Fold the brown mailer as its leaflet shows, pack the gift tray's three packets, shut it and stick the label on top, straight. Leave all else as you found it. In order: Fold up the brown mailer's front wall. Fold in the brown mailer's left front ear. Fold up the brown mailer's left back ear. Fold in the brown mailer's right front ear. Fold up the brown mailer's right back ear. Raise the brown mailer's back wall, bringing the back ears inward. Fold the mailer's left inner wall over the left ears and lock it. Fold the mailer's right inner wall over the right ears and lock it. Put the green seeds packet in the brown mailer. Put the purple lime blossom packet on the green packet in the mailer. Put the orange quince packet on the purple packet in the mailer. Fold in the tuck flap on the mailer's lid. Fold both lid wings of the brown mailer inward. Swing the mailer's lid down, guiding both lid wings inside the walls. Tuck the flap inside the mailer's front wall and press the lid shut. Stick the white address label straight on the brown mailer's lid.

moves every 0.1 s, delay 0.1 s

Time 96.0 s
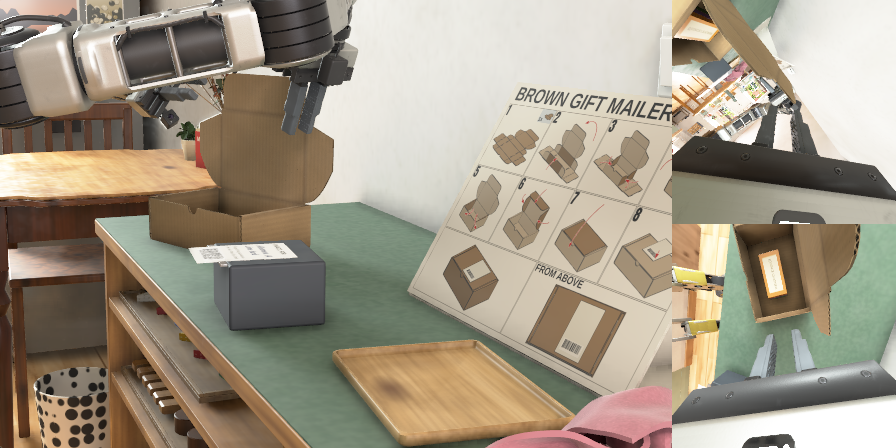C512 R491539603472593525569501573022e489502521 L447528663572500431548428551020e342511675

R531504520510500512500 L507500498473500525500e510491499
R526504518508500509500 L507500498473500525500e509489498
R516503511505500505500 L506500497473500525500
R507501505 L505500498475500523500
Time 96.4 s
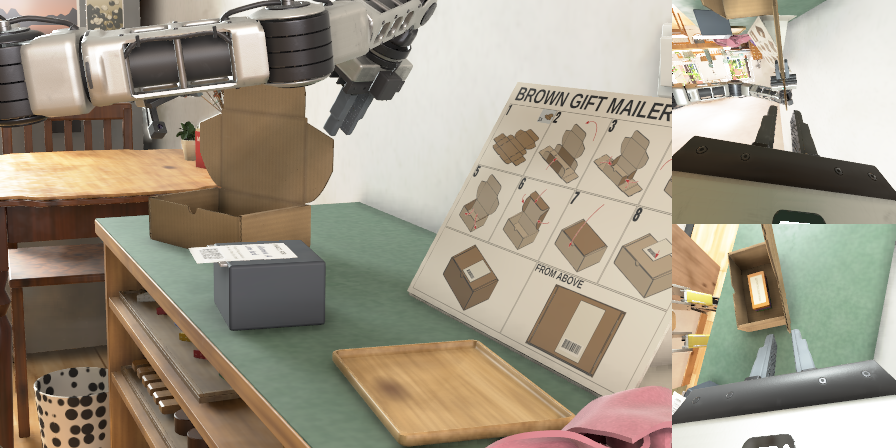C512 R504540610457582538568502573022e490508528 L450528662572500431567476570020e346507674

L503500499485500515500
R500500501 L501500500495500505500
L500500500
hold
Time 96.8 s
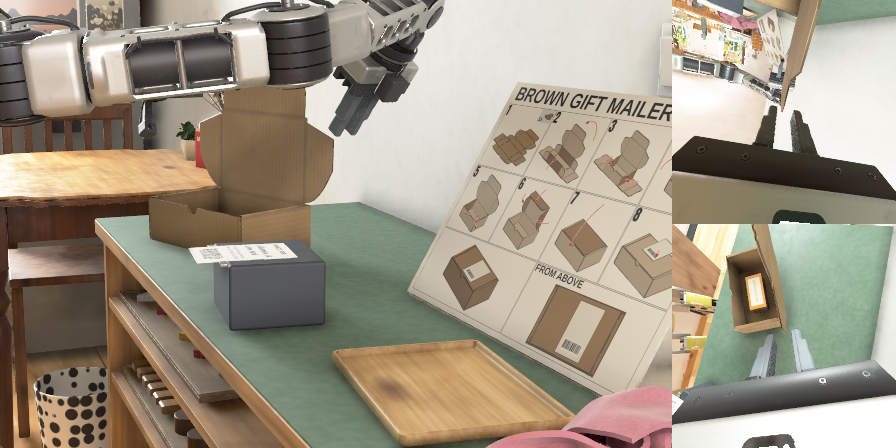C512 R504540611457582538568502573022e490508530 L451528662572500431569502572020e348505674

R500501500 L501500499500500500500
R497506502 L507500494
R494512504500501500500 L513500488
R493514505 L516500485
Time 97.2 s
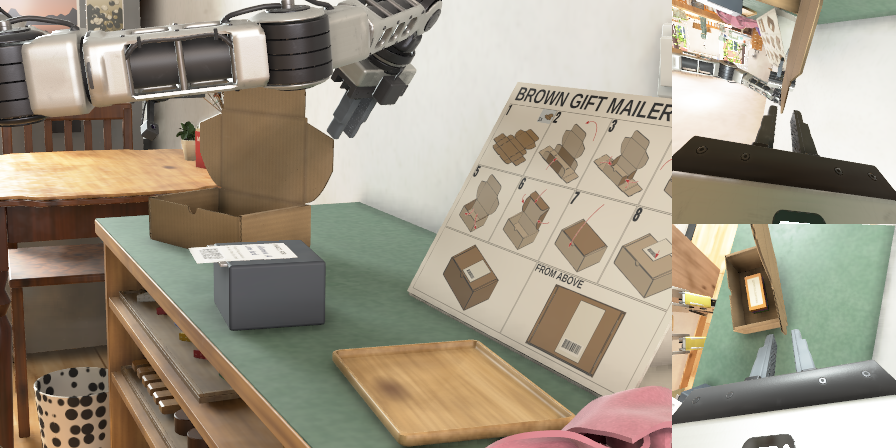C512 R503542611457582538569502573022e490509530 L453528660572500431569502572020e348505674

R494514505 L516500485
R494512505 L514500487
R495510504 L512500489
R497505502 L507500494
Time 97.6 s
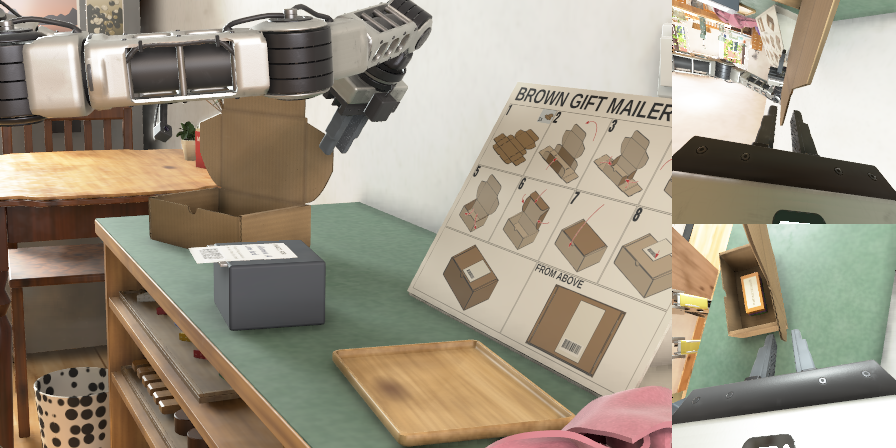C512 R501548614457582539569502572022e490511529 L459528654572500431569502572020e353506673

R499501501500500500478 L502500498500500500480
hold
R500500500
hold
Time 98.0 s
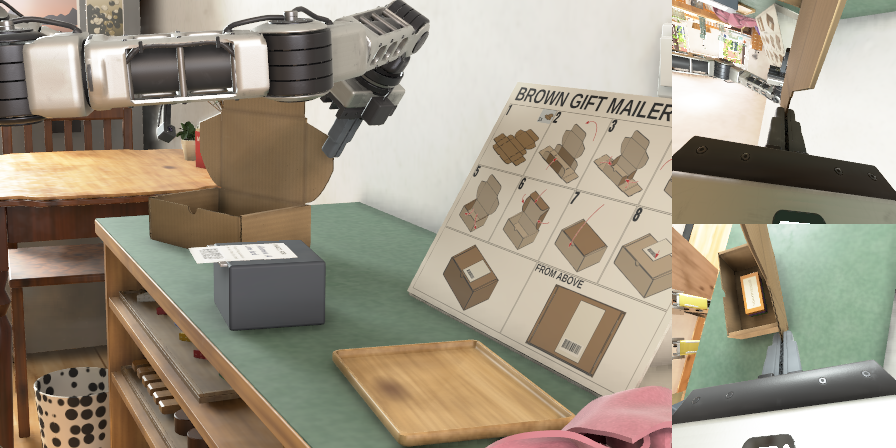C512 R500549614457582539569502572002e490512529 L460528652572500431569502572002e354506673

L499500500502500498500
L496501496516500485500e495501501
L492503492531500471500
L490506490537500465500
L491509491539500464500
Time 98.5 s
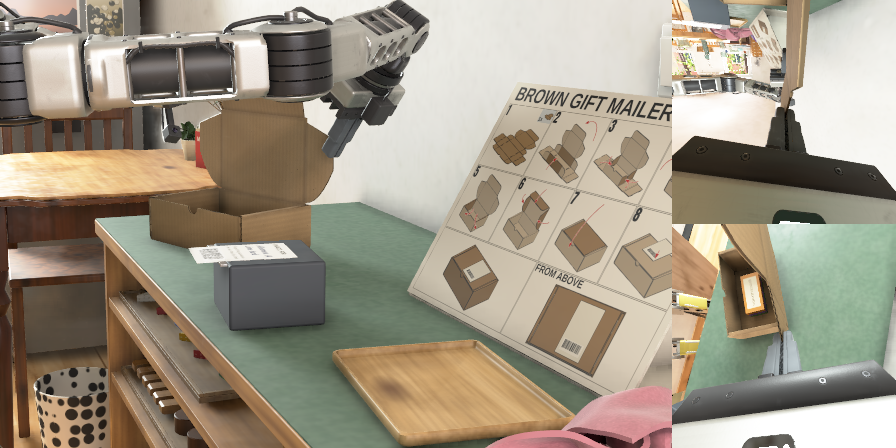C512 R500549614458582539569502572002e490512529 L459529651572500431566471569002e352507674

L492511493539500464500
R500500500499500501500 L493513494539500464500e492518502
L495515496540500463500e494516501
Re499495500 L497516498540500463500
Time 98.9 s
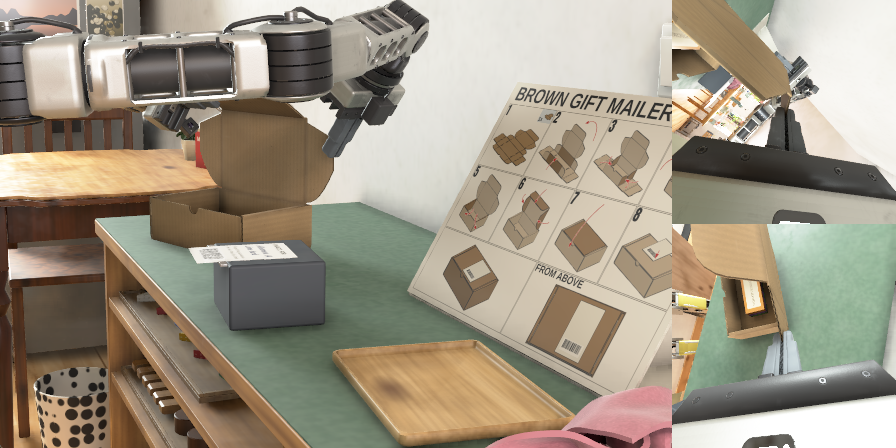C512 R500549614458582539569501572002e490512529 L455533647572500431532412534002e346515675

L500516501539500464500
L502516502539500464500
L504515504539500464500
L504513505536500467500
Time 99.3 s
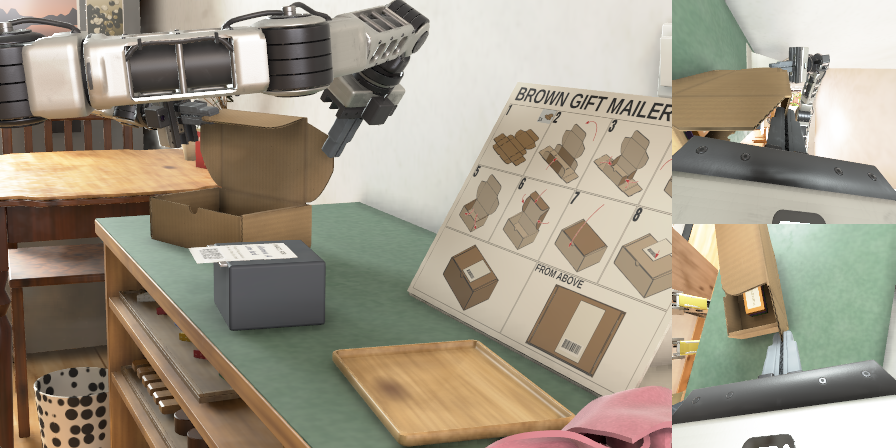C512 R500549614458582539569502572002e490511529 L455539647572500431478405477002e346523675

L503508504523500479500
L501502501507500494500
L498498498491500509500
L496495497482500517510
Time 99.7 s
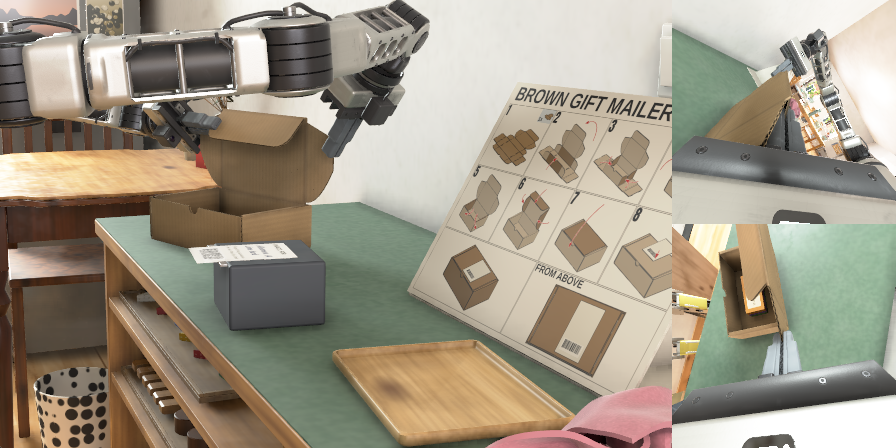C512 R500549614458582539569502572002e490511529 L456543648572500431451429449002e347529674

L497496498486500513500
hold
hold
L499500501500500501500e501494501
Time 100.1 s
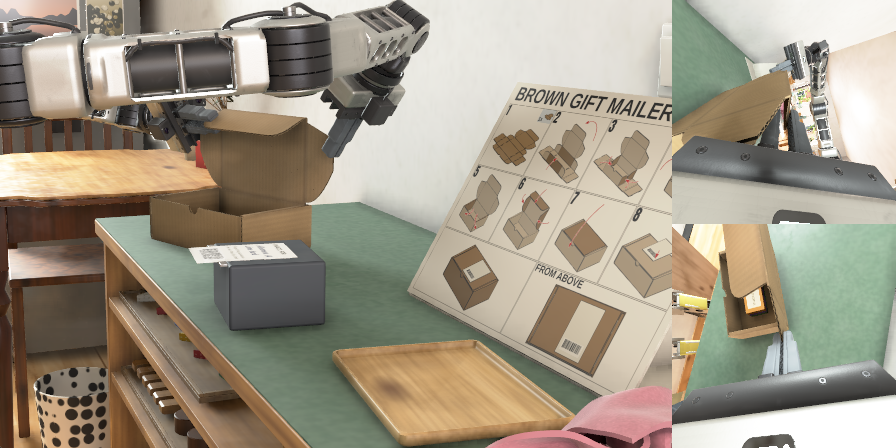C512 R500549614457582538569502572002e490511529 L455541647572500431464414463012e346527674

L493499505497500504500
L487498510493500506500
L484498513492500507500
R500500500 L485498514494500507510
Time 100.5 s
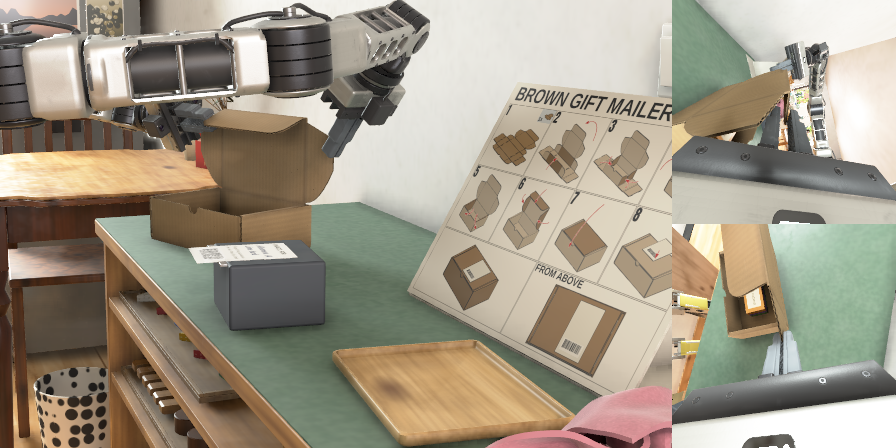C512 R500549614457582538569502572002e490511530 L452540649572500431469411468012e344525675

L485495511504504504500
L486495508516508500500
L486496508527512497500
L486498510536516496500
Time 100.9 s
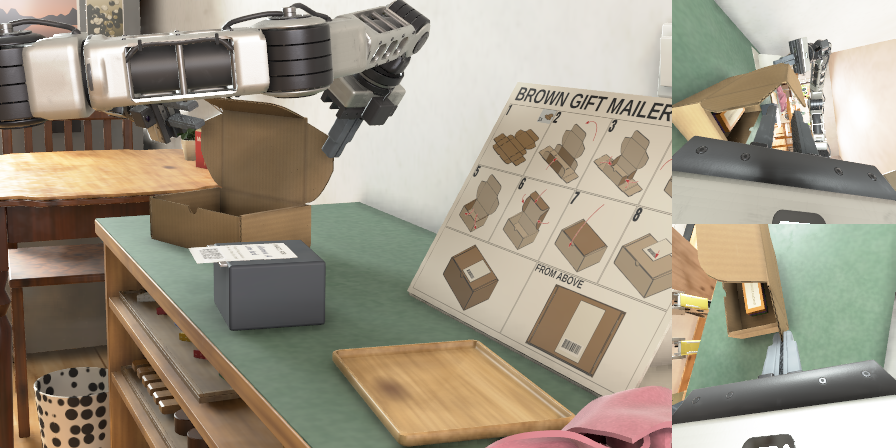C512 R500549614457582538569502572002e490511529 L446539654568508427472411464022e340520675

L489500512540517496500
L494502515540517497500e515470497
L500504517540517497500
L505505516540518496500
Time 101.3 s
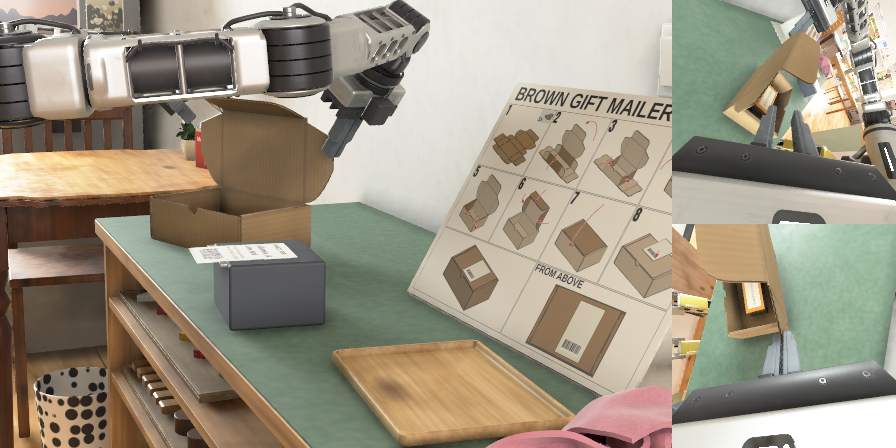C512 R500549614457582538569502572002e490511529 L441539660552547428454444431022e345509675

L506506515540518496500
L506505514537516496500
L505503509523509498500
L503501504
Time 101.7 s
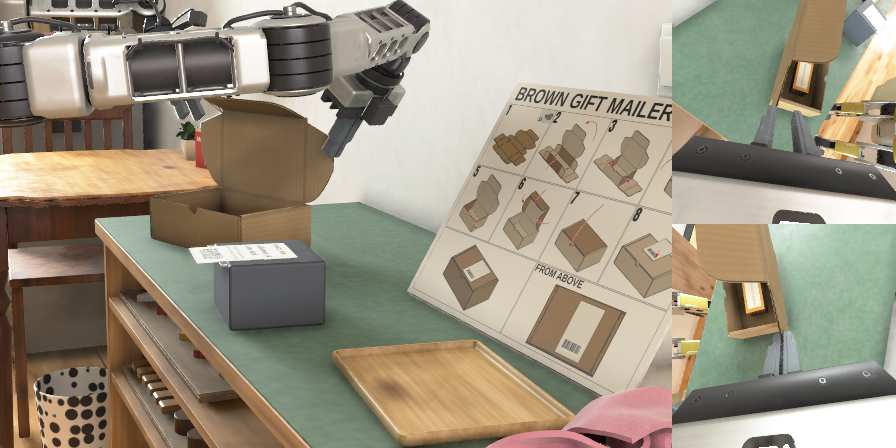C512 R500549614457582538569502572002e490511529 L443541667541579454433492427022e352499672

L501501502501500500500
L501500500
hold
hold
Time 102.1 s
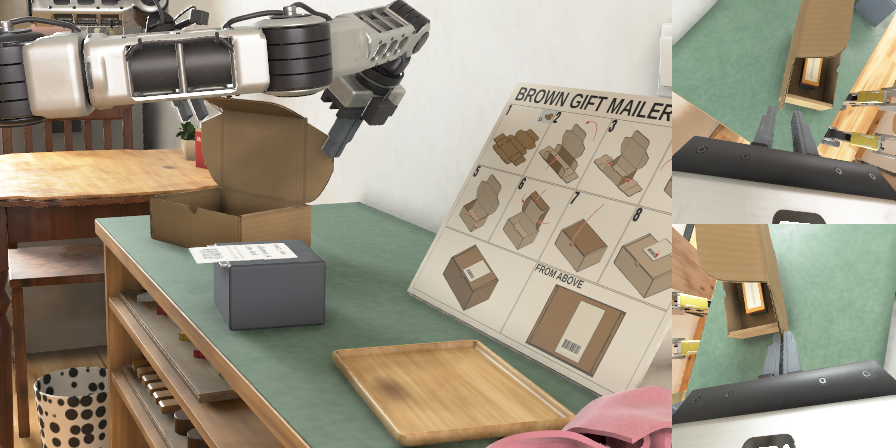C512 R500549614457582538569502572002e490511529 L444542668540582459431498428022e353498672

L503508497
L507515493
L509517492499501500500
L507514494
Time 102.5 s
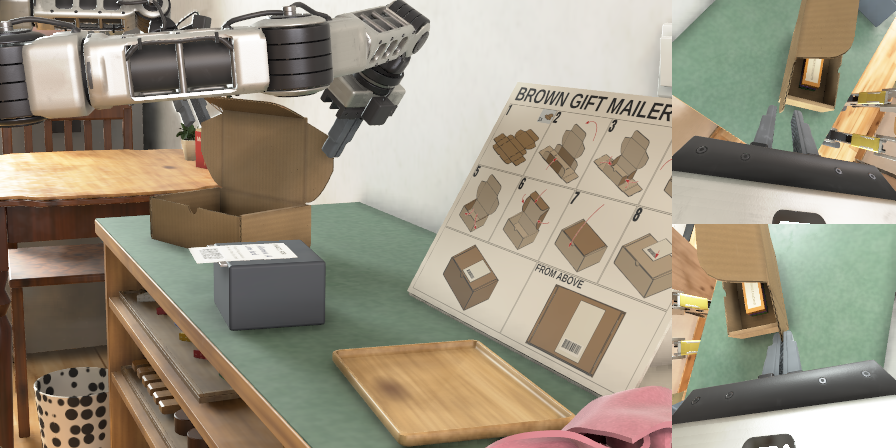C512 R500549614457582538569502572002e490511529 L446545666540582459431498428022e354500672

L504508497500500500500
L501503498500500500478
hold
hold
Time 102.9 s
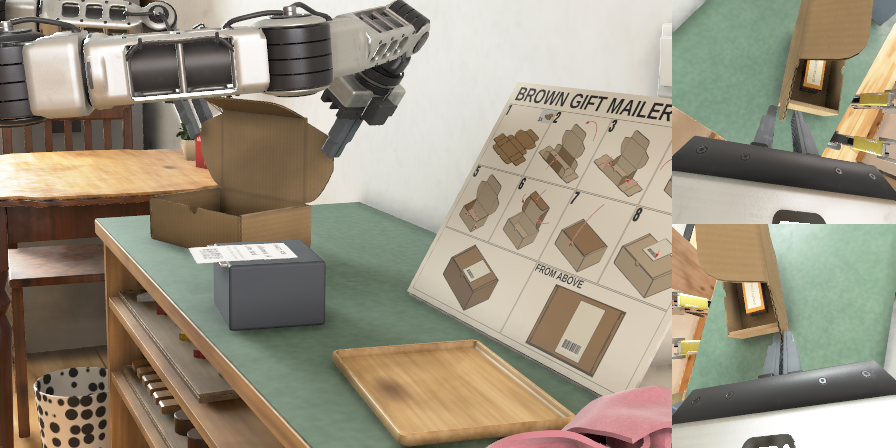C512 R500549614457582538569502572002e490511529 L448549664540582458430497428020e356501672

hold
R499500499500503500500 L500500500500497501500e499495499
R495500496500516499500 L497500495501484501500e483486499
R490500493499530499500 L493500490501471501500e472478498
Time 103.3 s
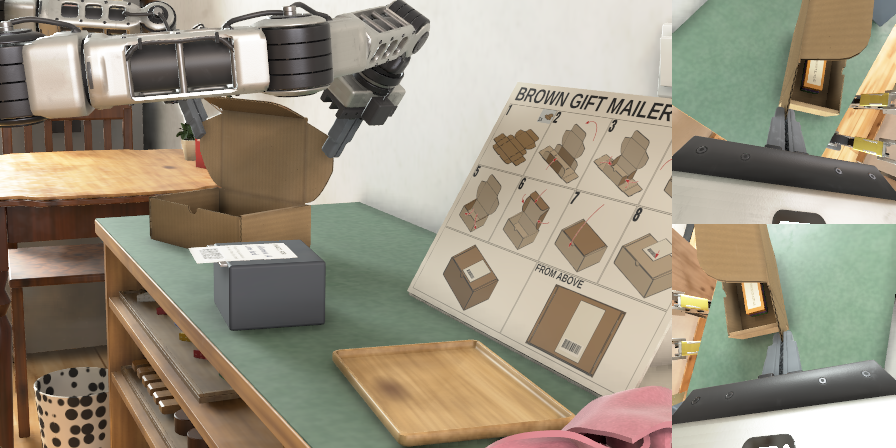C512 R500549614458582539570503571002e490511529 L448549664540582459432497427002e355501672

R487500493499535499500 L492500486501466502500e474469493
R486500495499534499500 L495500486500466502500
R486500496498533500500 L497500486500467502500
R486500498498532500500 L499500486500468502500
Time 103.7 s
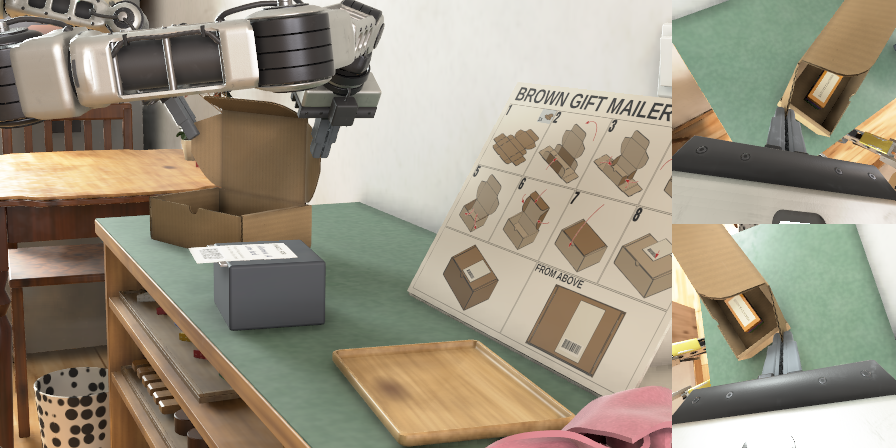C512 R495548611481582553595502530002e490508511 L445549660554582483472498404002e345489669

R486500500499531500500e496482496 L501500486500469502500
R486500501499531500500e497482504 L502500486500469502500
R486500503498531500500e498483514 L504500487500468502500
R487501505499532499500e499486524 L506500488501467502500
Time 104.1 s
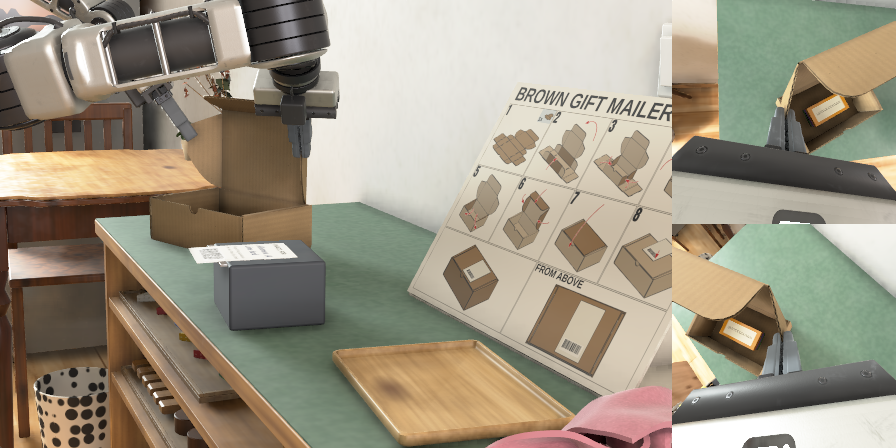C512 R489548610508583555598502482002e488501508 L445548654555583510520498402002e351469656

R487501507499534499500e500493533 L507500488501466501500e541479457
R487501510499539499500e499495548 L511500487500461501500e541498474
R488501512499541500500 L513501488500459501500e541513488
R493501508499527500500 L509501492500474501500e526512497
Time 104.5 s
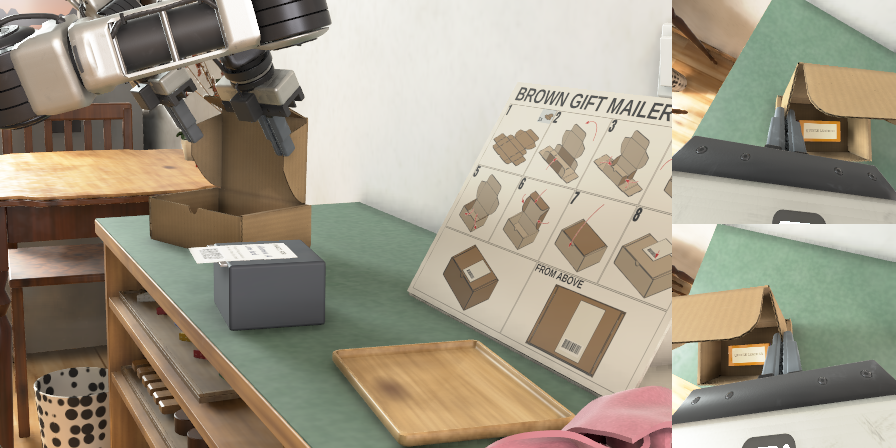C512 R484548613536583542576500435002e488497522 L448548648541583538568500426002e369459638

R499501502499506500500 L502500498500495500500e504507506
R506501495500482501500 L495500505499519500500e477506526
R512501490500464501500 L490500511499537500500e455509541
R514501490500460501500 L490501513499540499500e450518545
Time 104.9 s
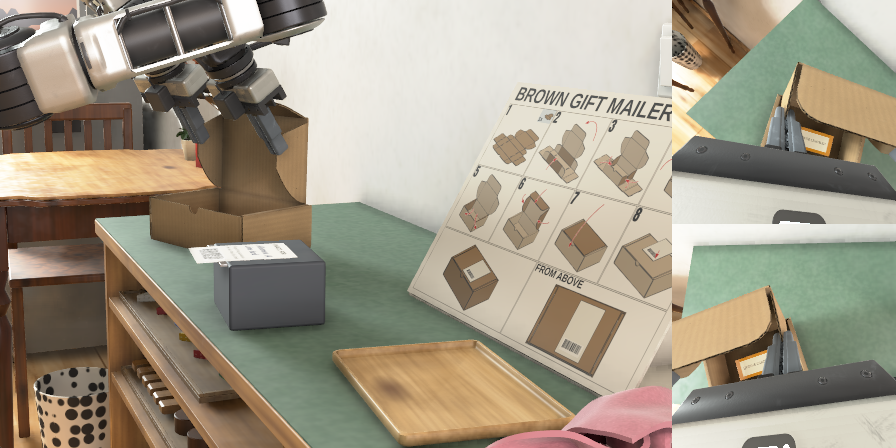C512 R483548614540583538568500427002e487496527 L449548647536583542575500434002e371463642

R514502493500464501500 L493501512499536499500e455532546
R513502495500466501500 L495501512499534500500e460544544
R510502497500474500513 L497501510500526500513e471538531
R505502499500488500500 L498501505500513499500
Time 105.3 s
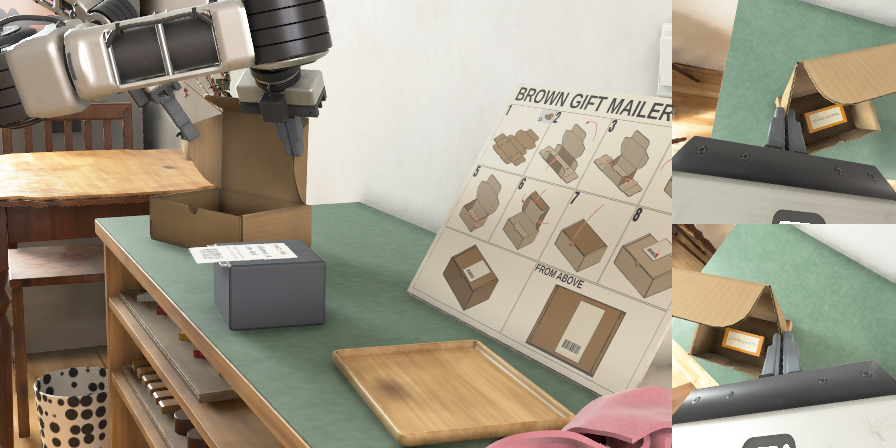C512 R488548611512583554597502475002e489503509 L445548653553583514528498404002e351476662

L500500502500503500500
hold
R501499492505497499500 L493500501501503495500e484509506
R502499480515491499500 L479500501502508486500e454530515
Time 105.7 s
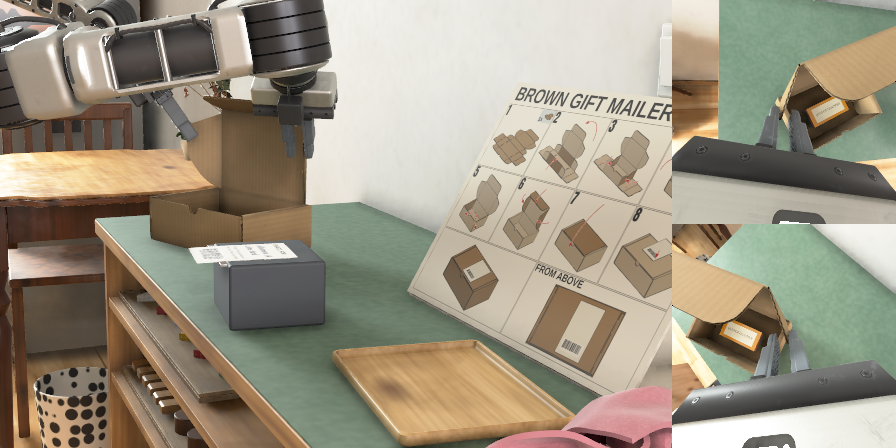C512 R490548611506583555599502486015e489504508 L445548654555583508517498401015e347481665

R505499477519488500500 L477499503501512482500e443543516
R509500487516486501500 L487500507500515483500
R512501497514484501500 L496502512499516486500
R514502500513484501500e498521493 L499502513499516487500e478532503
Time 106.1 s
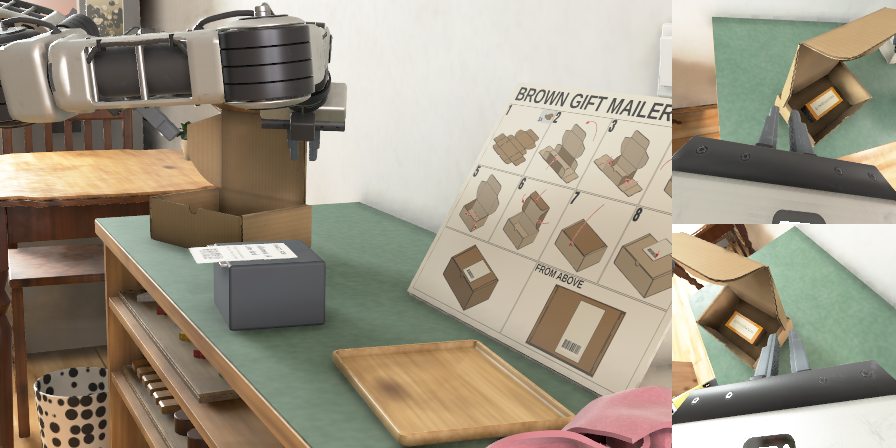C512 R492548603496569573600503503015e485512492 L437548656573568498499497400015e328496671

R512501501512485504500e502523501 L502500511499516487500e485538504
R509502506509485508500e505520514 L507501510498516488500e494536504
R507500512507484511500 L511502509497516488500e503533504
R506500513506484512500 L512501508496517487500
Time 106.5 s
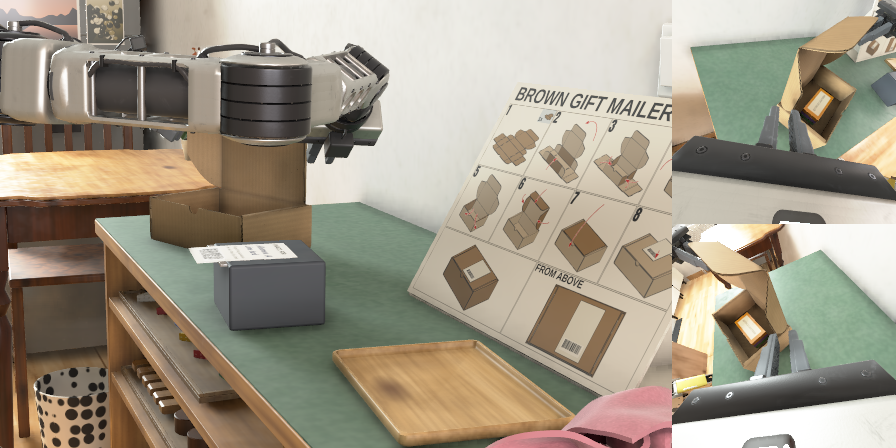C512 R497549604474554580596507526015e486521492 L438549661582553478476497403015e322510672

R504500513505484514500 L513500505495518487500
R497499517501484521500 L518500498494519487500
R491499522497484529500 L524501492494520487500
R491499518496488523500 L519501493495516491500
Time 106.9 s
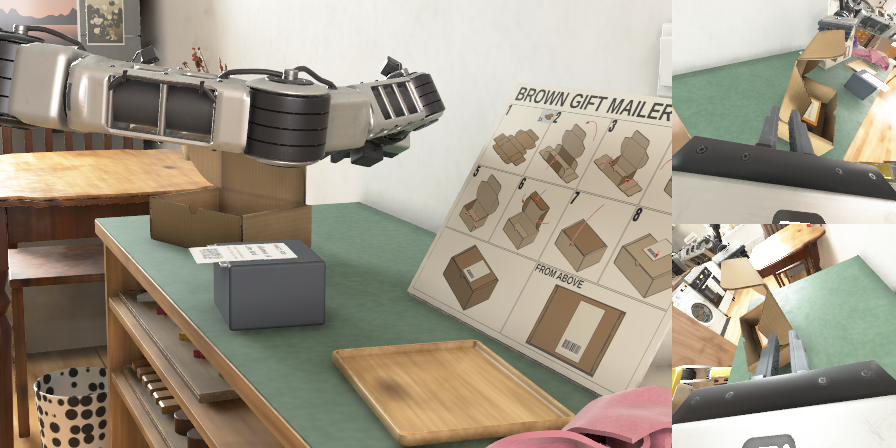C512 R498548610444539573583527549015e490527510 L445549663580535452450496413015e330524674

R496499508498495510500 L508500496498507496500
hold
hold
L500501501500500500500
